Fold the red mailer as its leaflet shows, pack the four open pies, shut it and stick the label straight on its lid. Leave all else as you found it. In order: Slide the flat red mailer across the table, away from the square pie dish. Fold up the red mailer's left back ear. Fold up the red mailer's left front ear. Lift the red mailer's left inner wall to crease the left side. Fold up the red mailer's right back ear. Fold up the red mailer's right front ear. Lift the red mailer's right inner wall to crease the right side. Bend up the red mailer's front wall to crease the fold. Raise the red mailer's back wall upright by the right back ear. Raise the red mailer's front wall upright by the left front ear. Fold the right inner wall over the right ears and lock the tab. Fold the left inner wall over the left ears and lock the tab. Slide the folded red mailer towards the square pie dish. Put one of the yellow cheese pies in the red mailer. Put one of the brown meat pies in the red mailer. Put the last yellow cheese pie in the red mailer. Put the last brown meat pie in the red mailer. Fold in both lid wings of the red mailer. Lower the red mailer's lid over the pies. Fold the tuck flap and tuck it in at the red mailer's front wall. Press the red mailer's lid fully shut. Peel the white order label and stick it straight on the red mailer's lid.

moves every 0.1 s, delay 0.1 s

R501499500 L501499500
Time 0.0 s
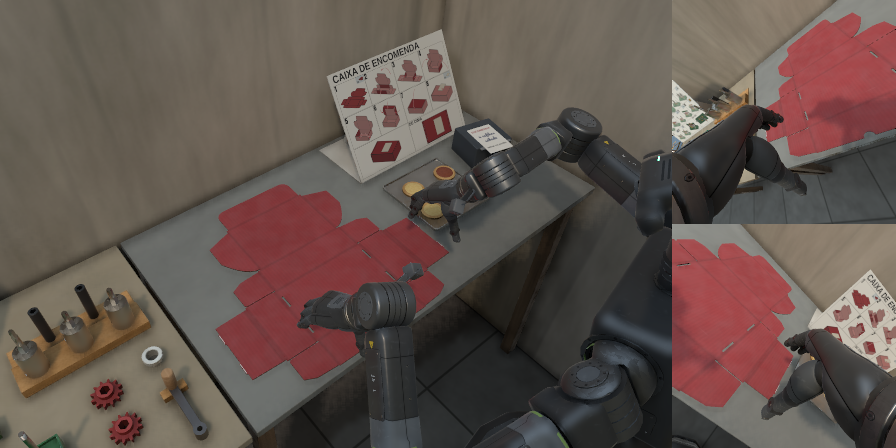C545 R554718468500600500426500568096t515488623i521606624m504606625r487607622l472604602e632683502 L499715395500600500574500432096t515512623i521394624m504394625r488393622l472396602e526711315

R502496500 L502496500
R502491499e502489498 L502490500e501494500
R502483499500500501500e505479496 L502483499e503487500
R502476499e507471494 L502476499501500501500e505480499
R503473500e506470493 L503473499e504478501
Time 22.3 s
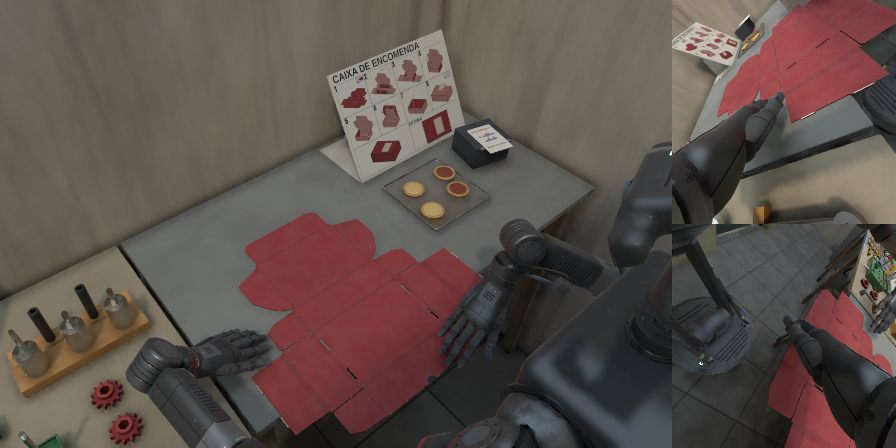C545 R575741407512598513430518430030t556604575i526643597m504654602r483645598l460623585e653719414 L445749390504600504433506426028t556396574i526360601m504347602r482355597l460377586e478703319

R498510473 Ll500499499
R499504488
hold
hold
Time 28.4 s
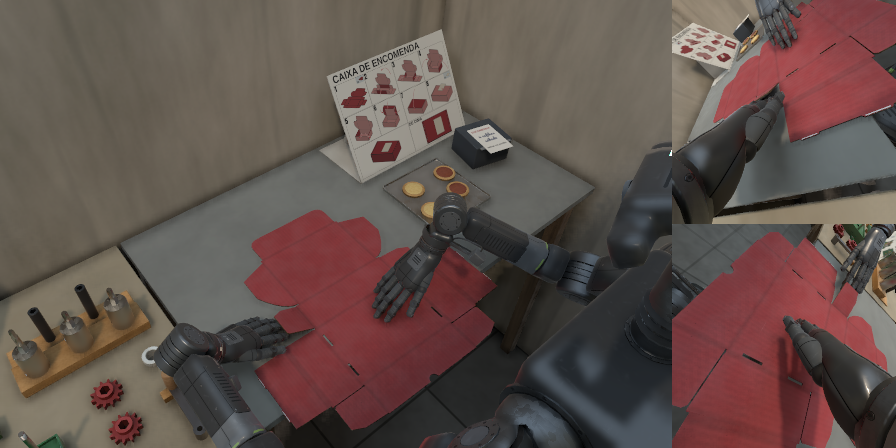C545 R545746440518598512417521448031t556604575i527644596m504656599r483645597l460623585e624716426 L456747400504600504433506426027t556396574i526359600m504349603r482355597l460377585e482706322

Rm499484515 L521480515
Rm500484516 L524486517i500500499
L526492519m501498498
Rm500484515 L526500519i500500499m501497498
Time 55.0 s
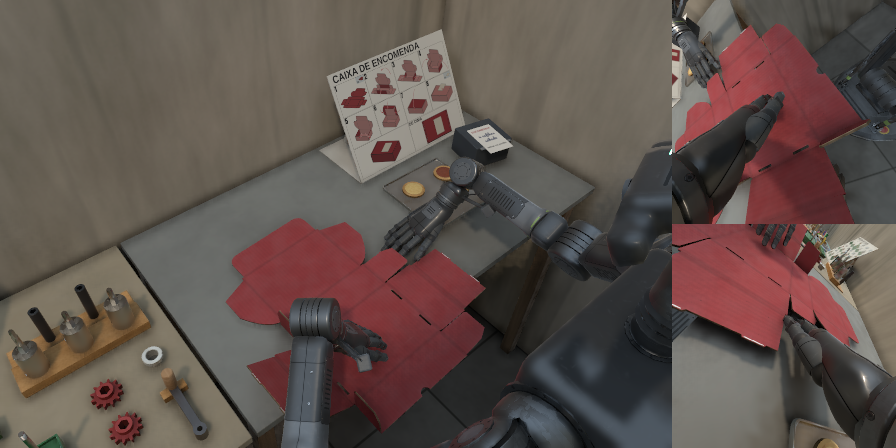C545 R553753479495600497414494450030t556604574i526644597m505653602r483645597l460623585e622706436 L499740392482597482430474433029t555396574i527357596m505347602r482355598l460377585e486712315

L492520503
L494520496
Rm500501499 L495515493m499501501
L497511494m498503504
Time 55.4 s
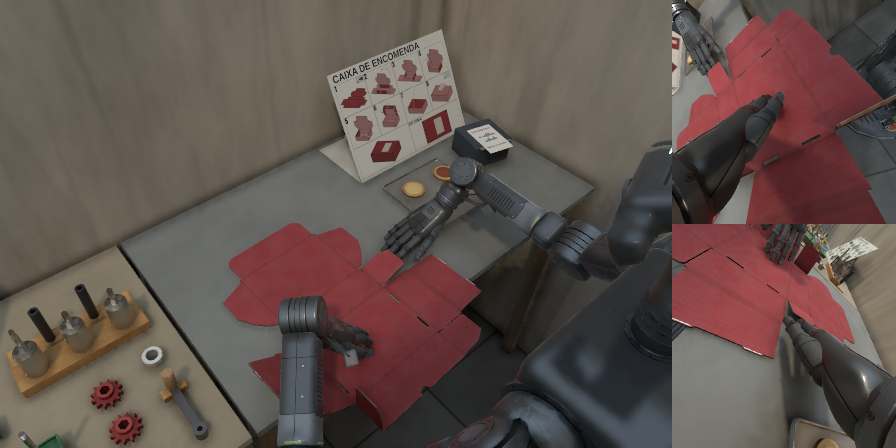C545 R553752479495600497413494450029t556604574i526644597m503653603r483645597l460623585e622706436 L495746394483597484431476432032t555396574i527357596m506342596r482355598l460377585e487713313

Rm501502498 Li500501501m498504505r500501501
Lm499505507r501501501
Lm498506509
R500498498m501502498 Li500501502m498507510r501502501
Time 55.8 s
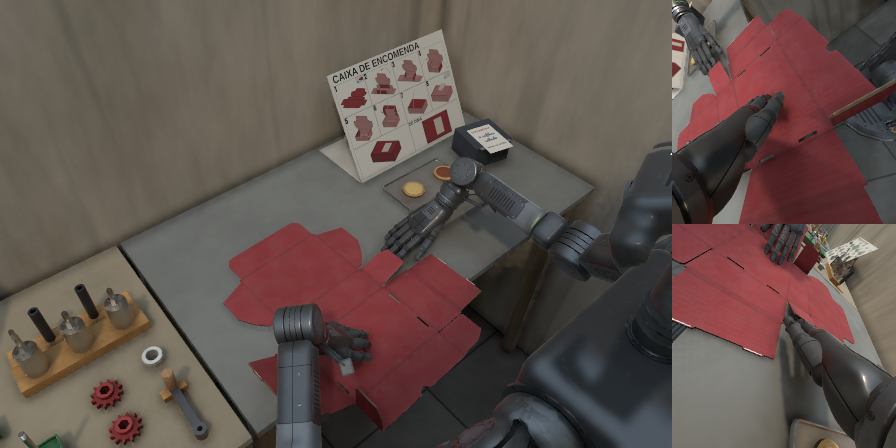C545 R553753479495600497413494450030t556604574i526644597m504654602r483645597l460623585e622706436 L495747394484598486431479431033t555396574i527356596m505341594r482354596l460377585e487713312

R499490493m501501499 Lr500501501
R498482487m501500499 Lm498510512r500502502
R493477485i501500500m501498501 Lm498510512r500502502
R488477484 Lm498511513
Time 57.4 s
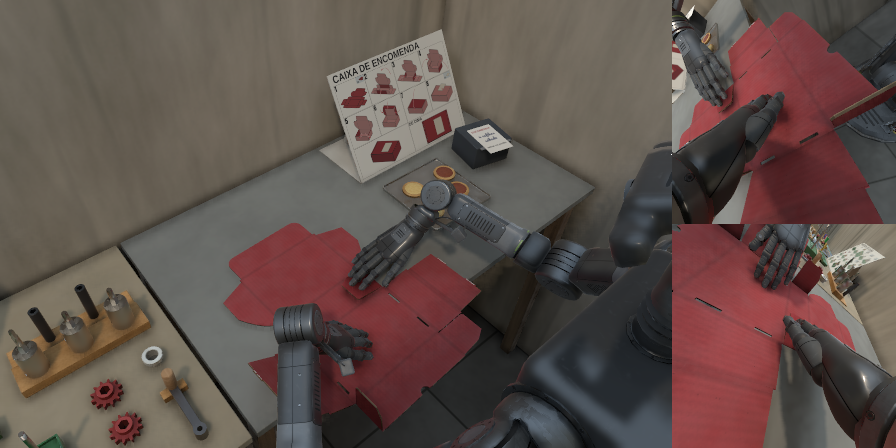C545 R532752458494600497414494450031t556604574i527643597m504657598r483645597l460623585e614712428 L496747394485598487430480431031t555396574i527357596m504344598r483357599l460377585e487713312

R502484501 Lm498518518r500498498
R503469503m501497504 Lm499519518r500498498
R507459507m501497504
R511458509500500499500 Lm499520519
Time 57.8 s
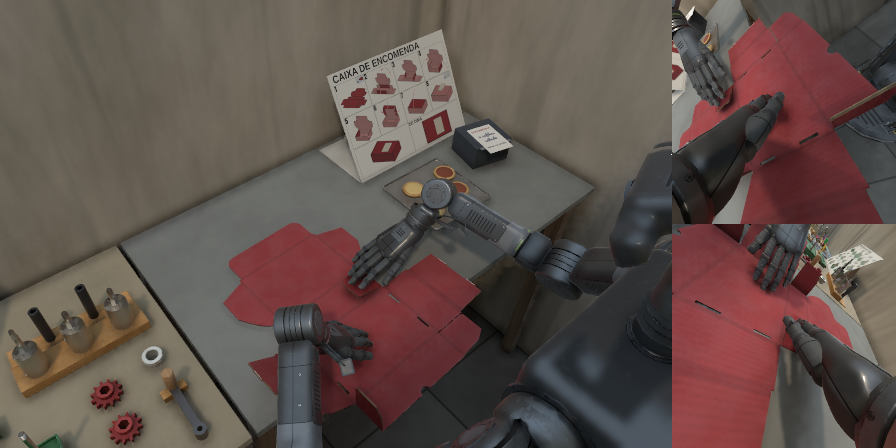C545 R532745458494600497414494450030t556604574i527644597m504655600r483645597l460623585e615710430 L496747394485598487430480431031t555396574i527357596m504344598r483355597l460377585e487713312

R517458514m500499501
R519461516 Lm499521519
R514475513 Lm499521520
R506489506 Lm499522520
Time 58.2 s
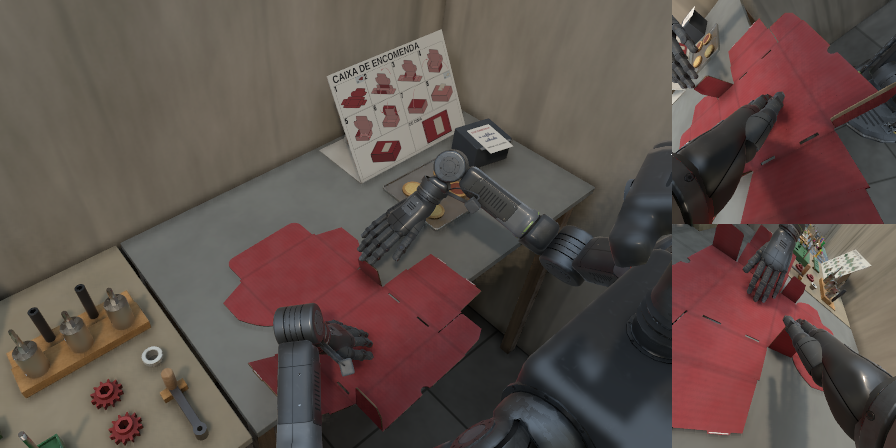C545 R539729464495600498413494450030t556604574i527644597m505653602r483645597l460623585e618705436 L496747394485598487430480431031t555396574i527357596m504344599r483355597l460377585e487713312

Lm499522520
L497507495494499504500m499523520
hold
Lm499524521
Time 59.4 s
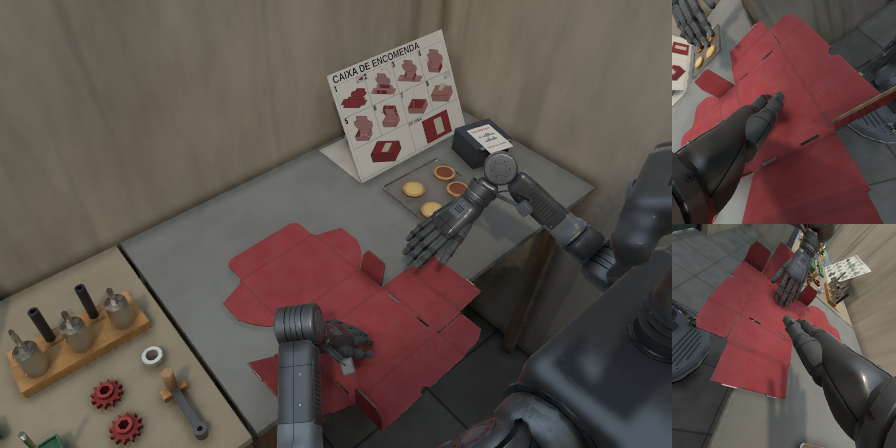C545 R567731455494600498414494450030t556604574i527644597m505653602r483645597l460623585e646713426 L496746394485598488430481431030t555396574i527357596m504346602r483355597l460377585e487713312

R547525480500495499500e543505472
R545529480500495499500
R544529481500495499500
R544530480499495499500
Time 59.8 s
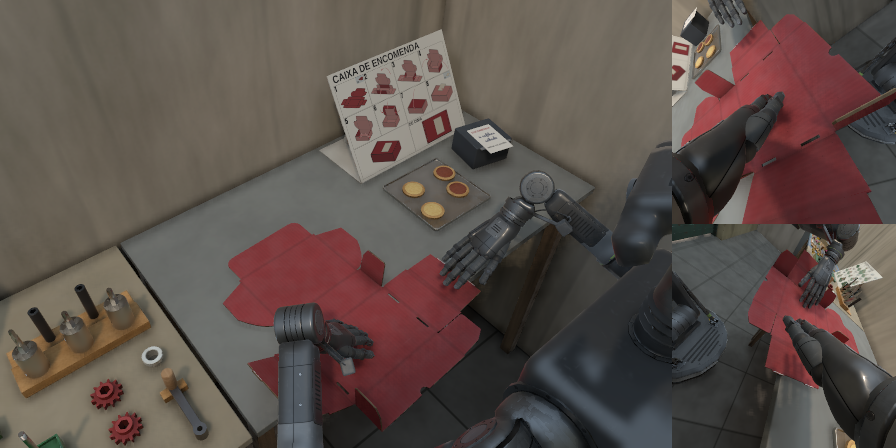C545 R586740447495600497416494445030t556604574i527644597m505653602r483645597l460623585e663714415 L496746394485598488430481431029t555396574i527357596m504347602r483355597l460377585e487713312

R539530480500495500500
R526533480
R512534479
R496527478 Lm500523518
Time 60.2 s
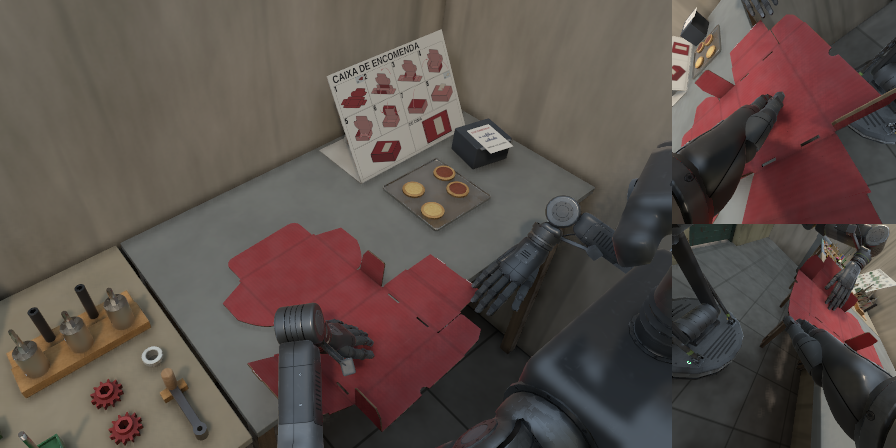C545 R600753439494600497419494441030t556604574i527644597m505653602r483645597l460623585e673714403 L496746394485598488430481431029t555396574i527357596m504347602r483355597l460377585e487713312

R487514479
R485494484e495506494
R487479489
R488470491
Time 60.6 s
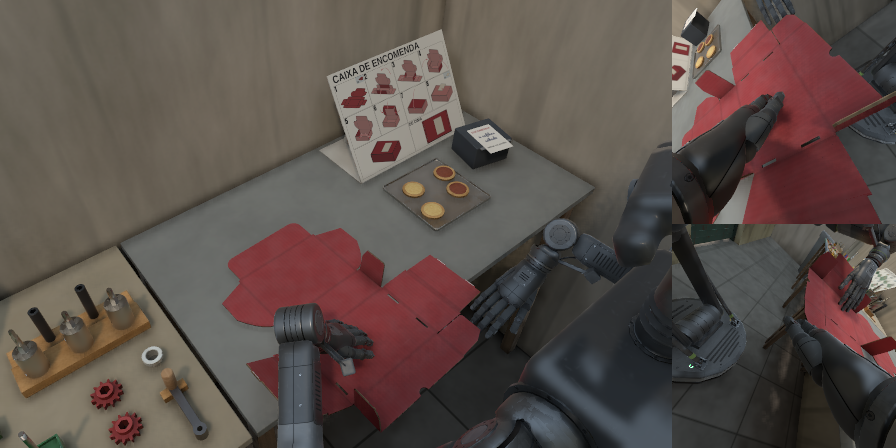C545 R596756432495600497419494441029t556604574i527644597m505653603r483645597l460623585e672716400 L496746394485598488430481431029t555396574i527357596m504348603r483355597l460377585e487713312

R487469490 Lm500522517
R483470488m499502498 Lm501522517
R480474485499500499500m499502497
R477480482m499502497 Lm501521516
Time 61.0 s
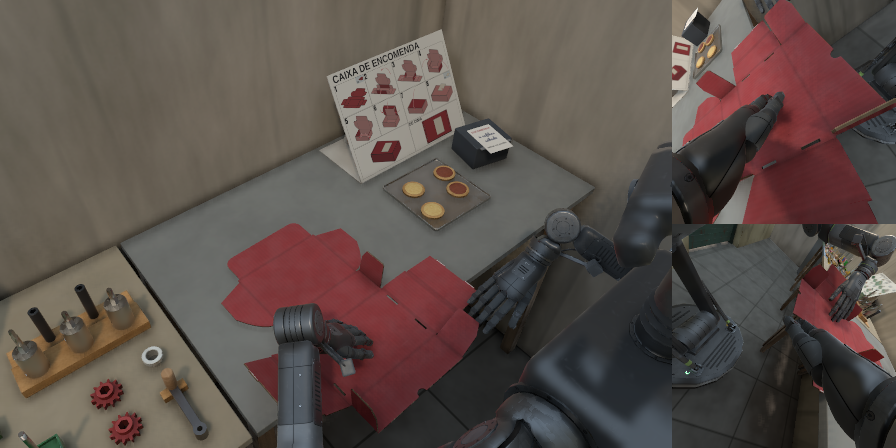C545 R591745428495600497419494441029t556604574i527643597m505653603r483645597l460623585e670716403 L496746394485598488431481431028t555396574i527357596m504350605r483355597l460377585e487713312

R475487479e483510501 Lm501520516
R473495478m499502498
R472503478m500501499
R474512479 Lm501519516
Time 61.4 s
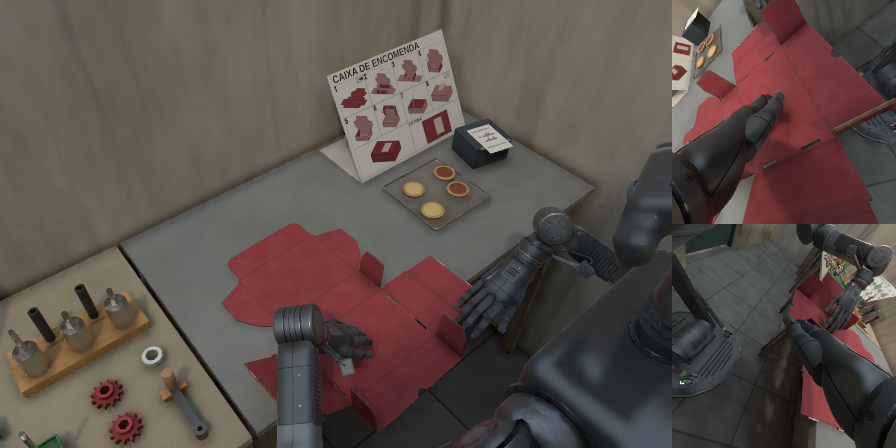C545 R582741419496600497419495441030t556604574i527643597m504653602r483645597l460623585e663720403 L496746394485598488431481430028t555396574i527357596m504350604r483355597l460377585e487713312

R477519481m500501499 Lm501519516
R482525486 Lm501518516
R488527490 Lm501517515
R493521495m501500500 Lm501516514
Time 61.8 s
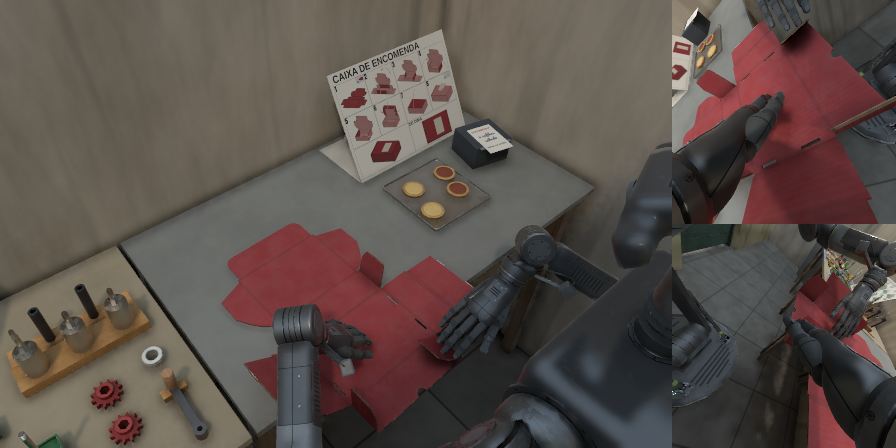C545 R574749413496600497419494441030t556604574i527643597m504654601r483645597l460623585e659723399 L495746394485598488431481430029t555396574i527357596m504348604r483355597l460377585e487713312

R497509499 Lm500516514
R500489502m501499501e498501501 Lm500515514
R502473504m500498502
R505460506
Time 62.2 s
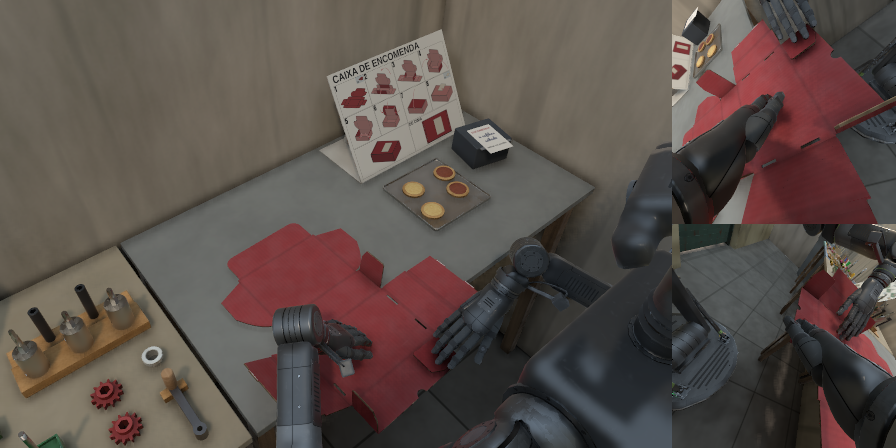C545 R573749412495600497419494441030t556604574i527643597m505654600r483645597l460623585e658724399 L495746394485598488431481430029t555396574i527357596m504348603r483355597l460377585e487713311

R509457510m500499502 Lm501515514
R516456516m500500501
R520460520e506488521
R514475514
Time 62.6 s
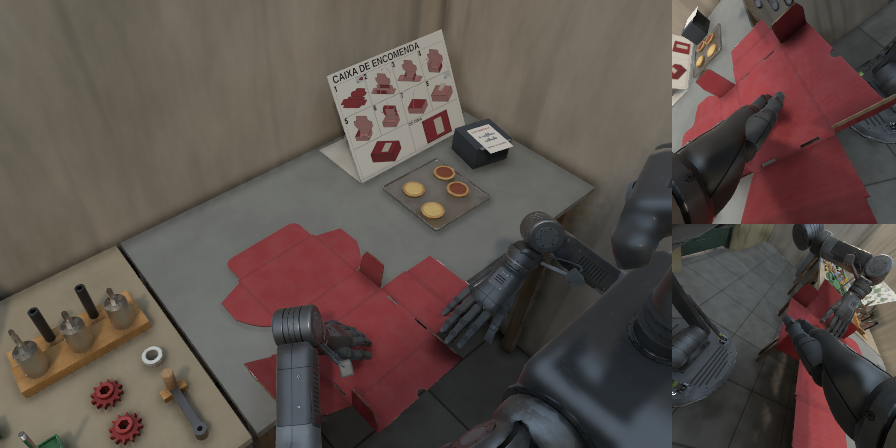C545 R578733416495600497419494441030t556604574i527643597m504654602r483645597l460623585e660720408 L495746394485598488431481430029t555396574i527357596m505347603r483355597l460377585e487713311

R505490506
Rm500500499 Lm500515514
Lm500515513
Rm500500499
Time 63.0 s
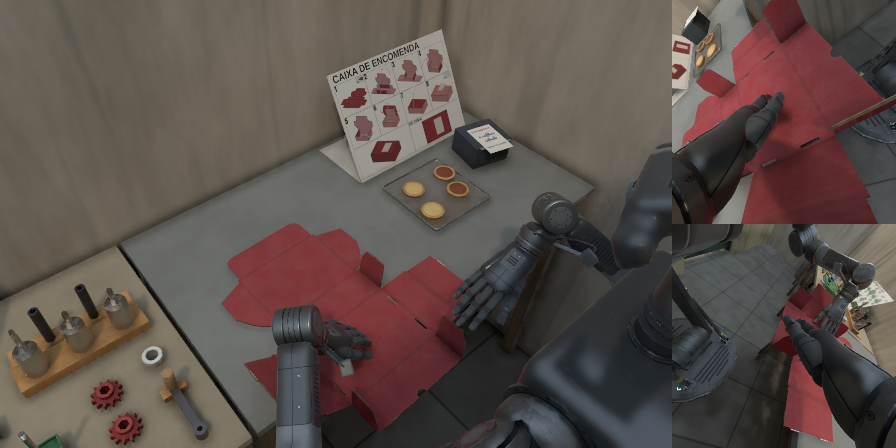C545 R581728418495600497419494441030t556604574i527643597m504653603r483645597l460623585e660719409 L495746394485598488431481430029t555396574i527357596m505347603r483355597l460377585e487713311

Lm500514512
hold
R498501502
Lm500515513
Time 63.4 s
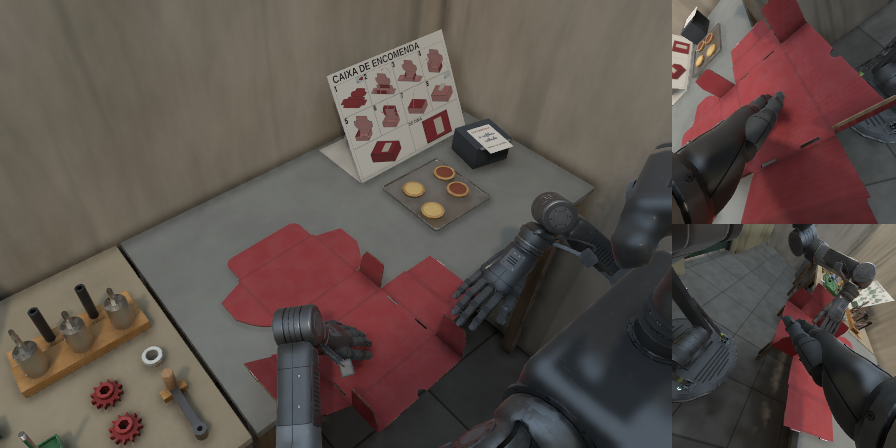C545 R581728419495600497419494441030t556604574i527643597m504653602r483645597l460623585e660719409 L495746394485598488431480430029t555396574i527357596m504347602r483355597l460377585e487713312

Lm500515514
Lm500514514
hold
Lm500515514
R506502512 Lm500514514
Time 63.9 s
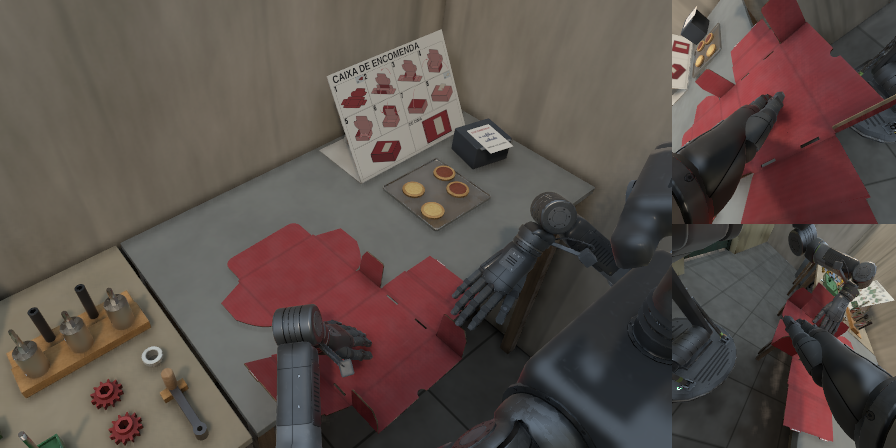C545 R580729419495600497419494441030t556604574i527643597m504653602r483645597l460623585e660719409 L495746394485598488431480430029t555396574i527357596m504347602r483355597l460377585e487713312

R517507528
R527512539500502500500
R531515540500504500500e520491495 Lm500514513
R532519535501509499500 Lm500513512
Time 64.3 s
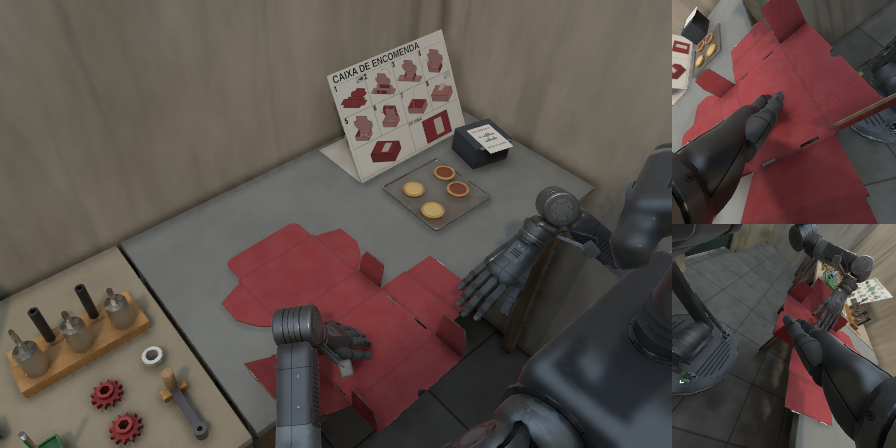C545 R588732429495600497419494442030t556604574i527643597m504653602r483645597l460623585e667715409 L495746394485598488431481430030t555396574i527357596m504346602r483355597l460377585e487713311

R532523528501514498500 Lm500513512
R532525522501518497500 Lm500514513
R532525521501519497500 Lm500514513
R528527520501518497500
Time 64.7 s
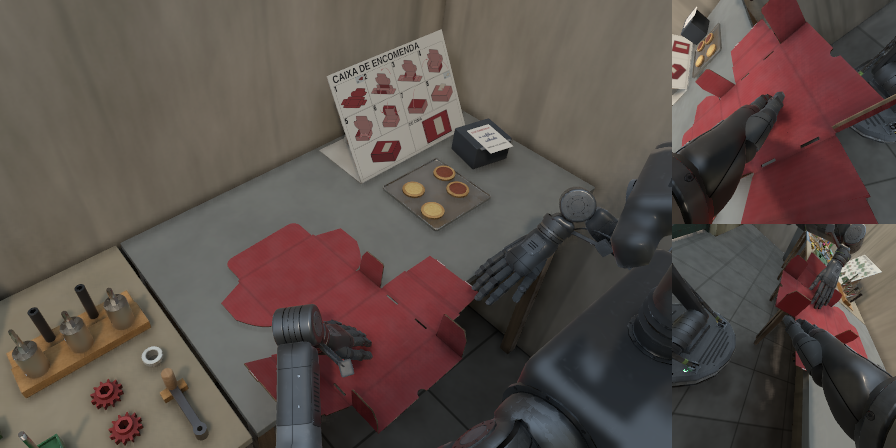C545 R601741440497600498409496459030t556604574i527643597m504653602r483645597l460623585e675714400 L495746394485598488431481430029t555396574i527357596m504347602r483355597l460377585e487713311

R524529519501517497500e506504477
R511533514501512498500e497508483
R496537508
R481526502 Lm501513512
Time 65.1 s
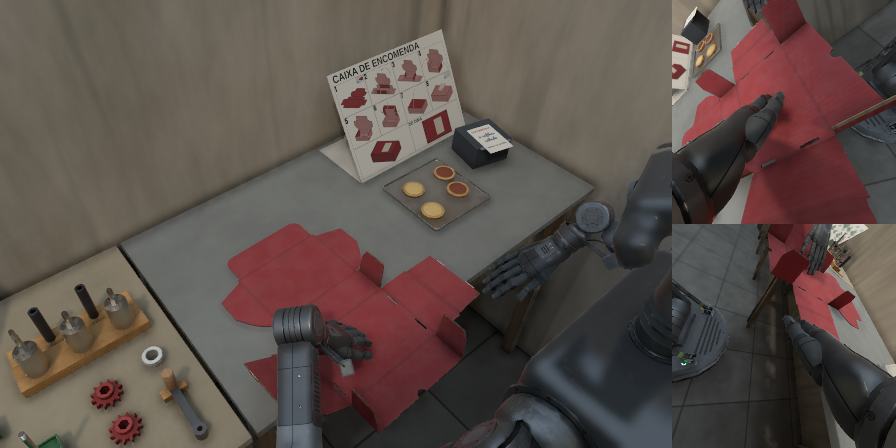C545 R609753446499600499402499478030t556604574i527643597m504653602r483645597l460623585e675717393 L495746394485598488431481430029t555396574i527357596m504347602r483355597l460377585e487713312

R473507499
R475485497
R483468496m500499501
R489460495500498501500m500501500
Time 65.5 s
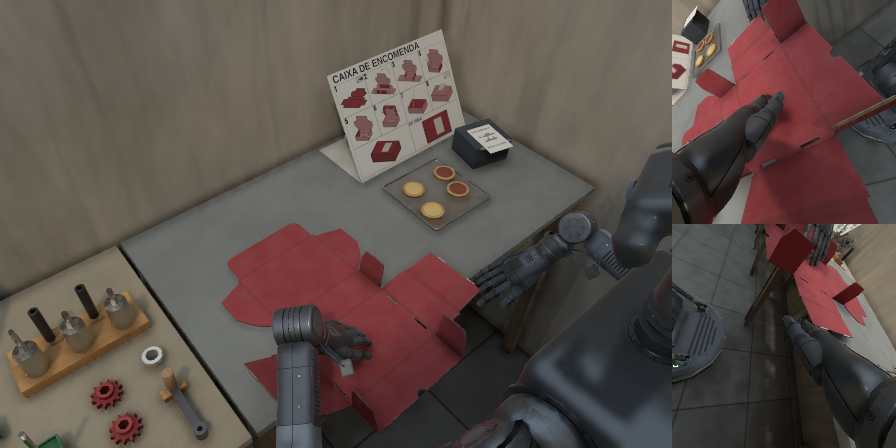C545 R600754445499600500402500478029t556604574i527643597m504653602r483645597l460623585e671718397 L495746394485598488431481430029t555396574i527357596m505347602r483355597l460377585e487713312

R488460495499497502500m500501500e496497514 Lm500513512
R484464494499495503500e492499515
R481467493498493505500m500501499e489500516
R477470490498492507500m500502498
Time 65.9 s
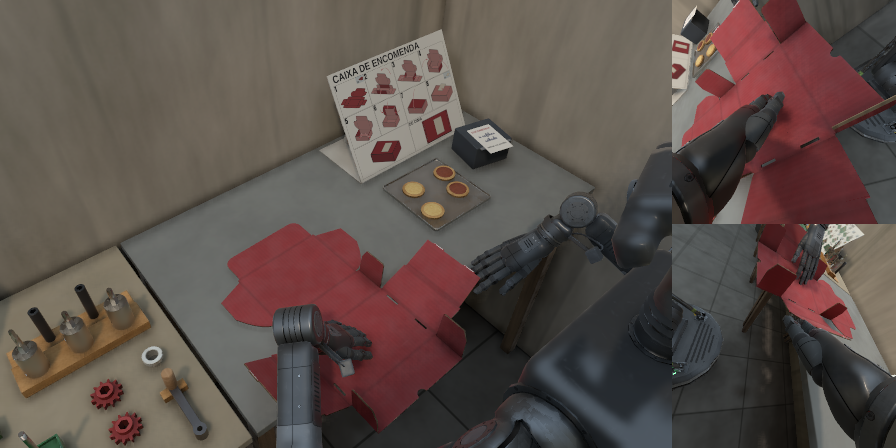C545 R596739443497600499404496474029t556604574i527643597m504653603r483645597l460623585e669717403 L495746394485598487431480430029t555396574i527357596m504347602r483355597l460377585e487713312

R474474488497492508500 Lm500513513
R471479486497491508500
R468484484496491508500m501502497
R465490482496491508500
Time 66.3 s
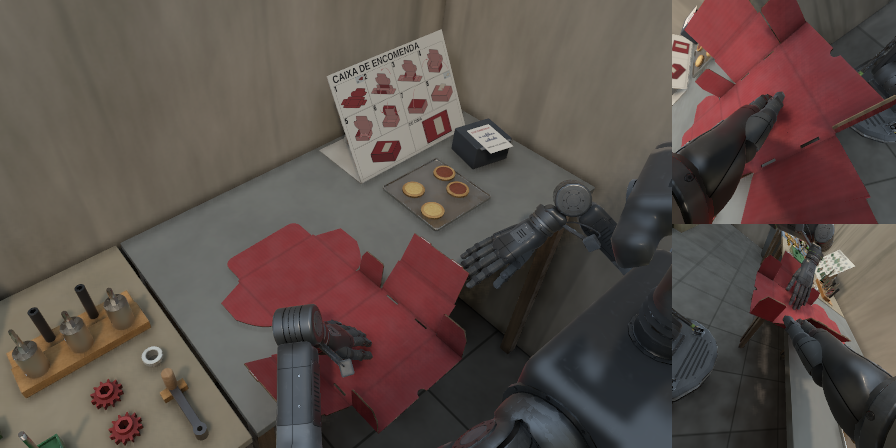C545 R585729438487599495408486463029t556604574i527643597m504653604r483645597l460623585e663718408 L495746394485598487431480430030t555396574i527357596m504347602r483355597l460377585e487713311

R463494480496491508500e473511503
R470498484497493506500
R482499491m502504494
R501497503499498501500m501504494
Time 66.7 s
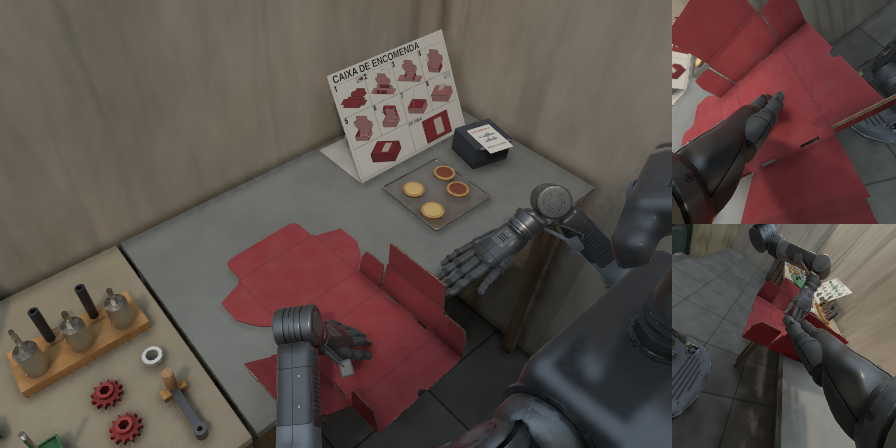C545 R572727431479597489414476454029t556604574i527643597m504651605r483645597l460623585e654722408 L495746394485598488431481430030t555396574i527357596m504346602r483355597l460377585e487713311

R519491515m501504493
R531482517m500504493
R534472511m500504492
R525474504500500500500m500505491
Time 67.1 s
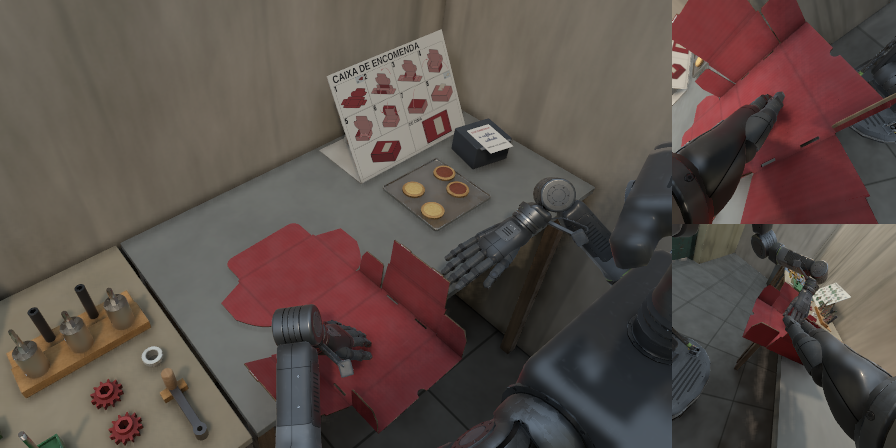C545 R580723435478597488415475454029t556604574i527643597m505652604r483645597l460623585e660718411 L495746394485598487431480430030t555396574i527357596m505346602r483355597l460377585e487713311

R512485501m500505492
Rm500499501
R499500501m500496506
Rm499497505
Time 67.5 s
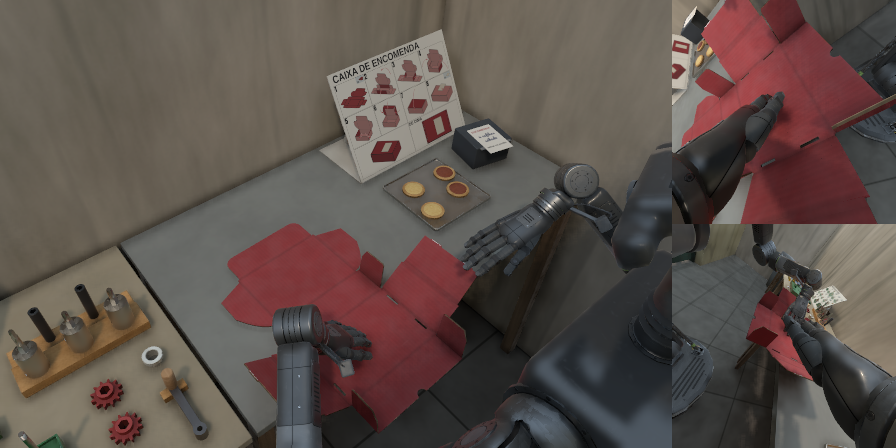C545 R585717435478597488415475454031t556604574i527643597m505656597r483645597l460623585e663716412 L495746394485598487431480430030t555396574i527357596m504347602r483355597l460377585e487713311

R501503499499501499500m499498503 L500509498
R509512489496506497500e508506479 L502508502
R517523478492510495500m500499501 L504508506493501504500
R522529471489513494500 L506508509
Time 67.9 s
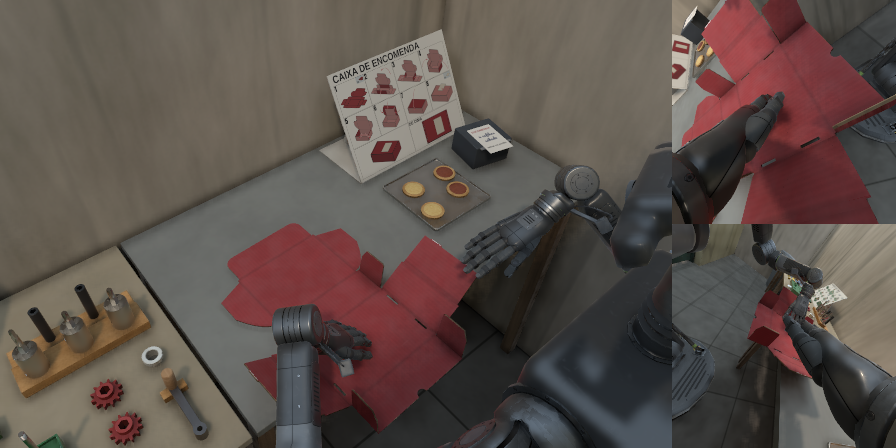C545 R588720432480597486412476459030t556604574i527643597m504653602r483645597l460623585e666718404 L495746395485598488431481430029t555396574i527357596m506348604r483355597l460377585e487713313

R523530470489513493500 L507508510493502504500
R523530471489513493500 L507508511m498511510
R522530471489513493500 L507509511m498510509
R522530472489513493500e514497448 L506509510494501505500m498509508
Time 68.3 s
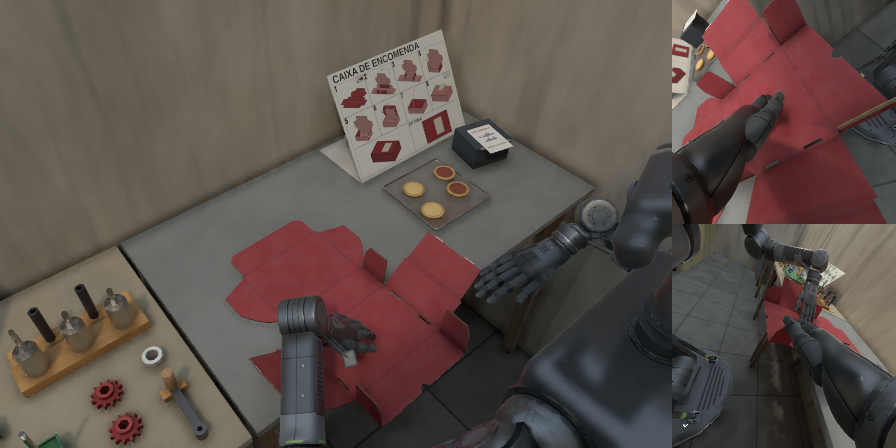C545 R597732419485596475405479478030t556604574i527643597m504653602r483645597l460623585e674719384 L498746399485598488429481432028t555396574i527357596m506350606r483355597l460377585e488713318

R521527474490511493500e511496452 L506509509m497508507
R513518484494507495500
R504507494 L501508502m497506506
Lm498505506
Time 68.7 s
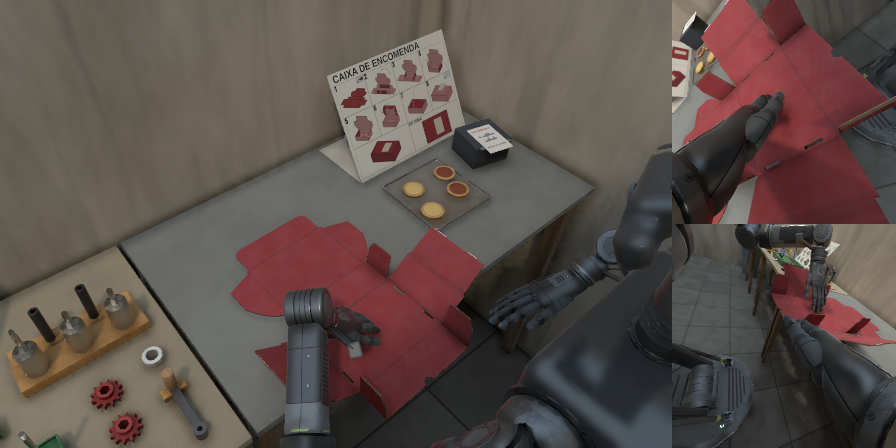C545 R604741410488593466401485493030t556604574i527643597m504653602r483645597l460623585e677718372 L500746402484598488429480433028t555396574i527357596m505350605r483355597l460377585e489713321

Lm498505505
Lm498506506
R499500500
R493510490
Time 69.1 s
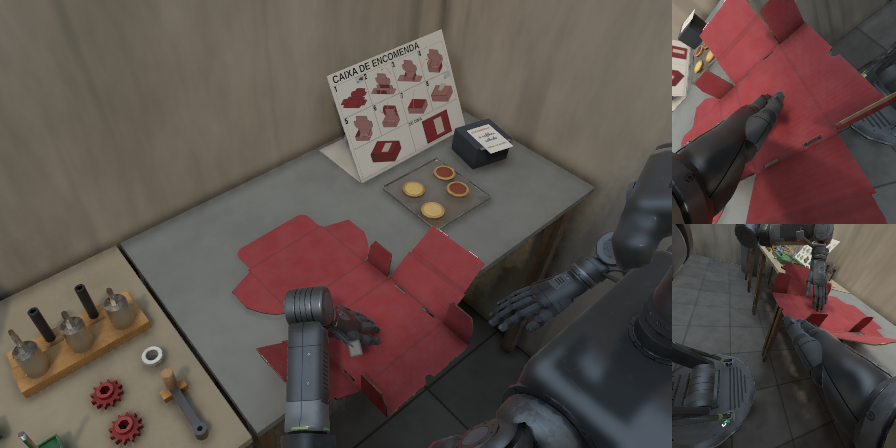C545 R604741410488593466401485493030t556604574i527643597m504653602r483645597l460623585e677718372 L500746402484598487429479433029t555396574i527357596m504347603r483355597l460377585e489713321

R484523477 Lm498506507
R478532468
R476534465
R476533466500501500500e485503466 Lm499507507
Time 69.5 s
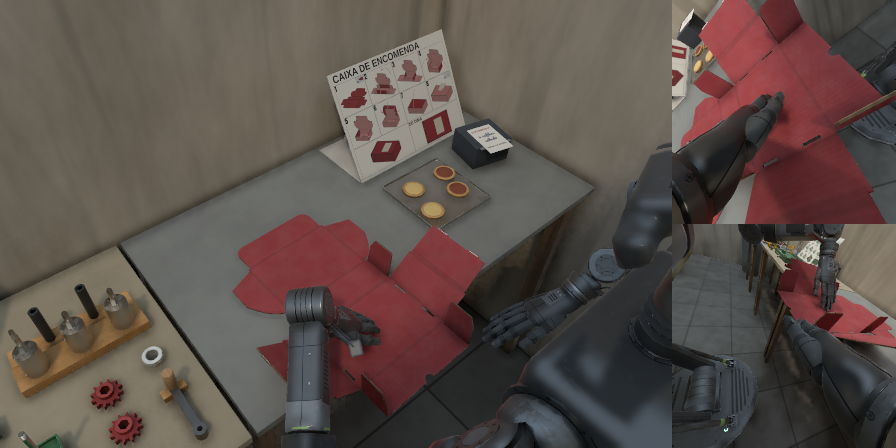C545 R598750401488593466401485493030t556604574i527643597m504653602r483645597l460623585e674719362 L500746402483598487429479433030t555396574i527357596m504346602r483355597l460377585e489713321

R474531466 Lm499506506
R468525469e489502483 L501507499m499506507
R463519471e490503493 Lm499508508
R462511481e488507503
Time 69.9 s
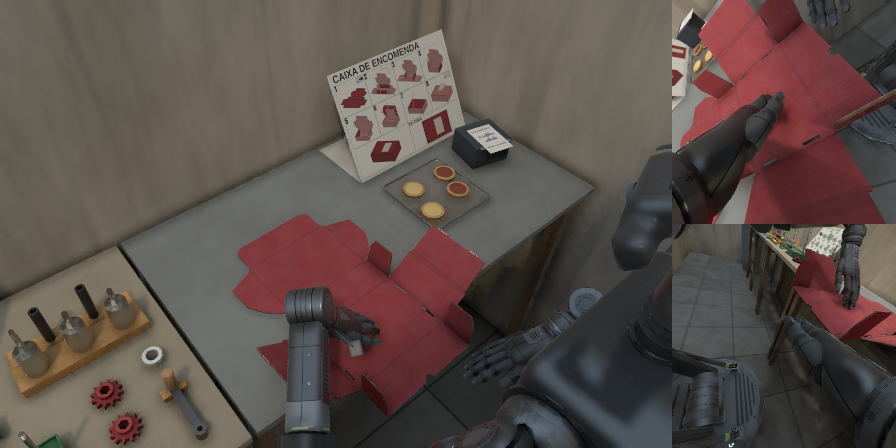C545 R587761388488593466401485494030t556604574i527643597m504653602r483645597l460623585e668720354 L500746402483598487429479433030t555396574i527357596m503345600r483355597l460377585e489713321

R464505491e487510512 Lm500507508
R470498501e487511517 Lm500509509
R475494505498500501500e485511514
R484486505496501501500 L501506499495501503500
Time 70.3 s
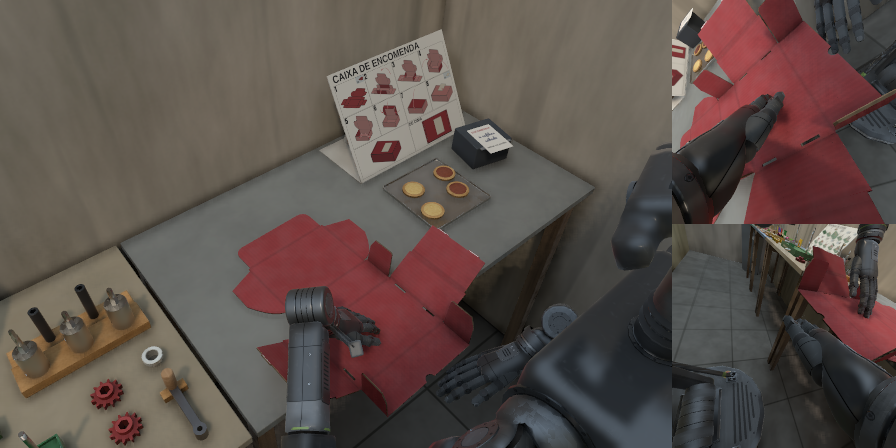C545 R574763384488593466401485494030t556604574i527643597m504653602r483645597l460623585e663724359 L500746402483598487429479433030t555396574i527357596m504346601r483355597l460377585e489713321

R492477502493502501500
R496471502492503501500e499502510 L500507499m500509510
R495470504491503501500l499501499e502502519 Lm501509510
R492471507490502501500e498504522 Lm502509510
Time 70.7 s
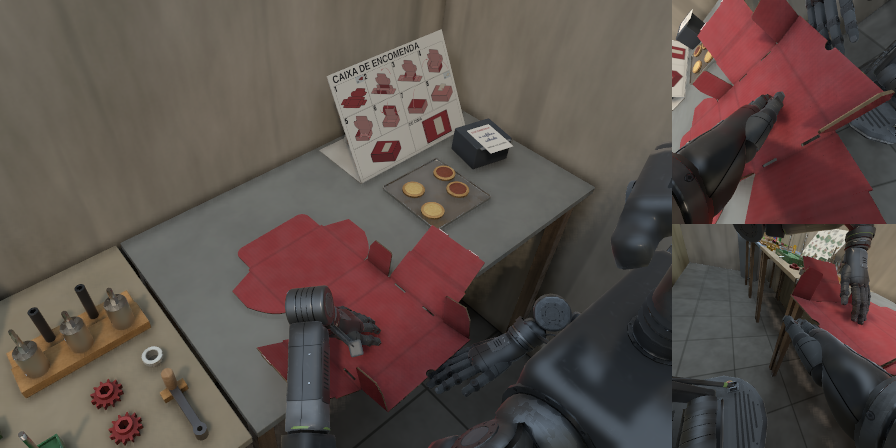C545 R570755384486590458401484498030t556604574i527643597m504653602r483645597l460622587e661726363 L500746402483598487429479433030t555396574i527357596m502345600r483355597l460377585e489713321

R489472509489502502500l500501498e491506519 L500507498495500503500m503510511
R487474512489503502500l500501498 L500507498m504511511
R485475514490503501500r499503496l500502497
R483479516490502501500l500501498 Lm505511511
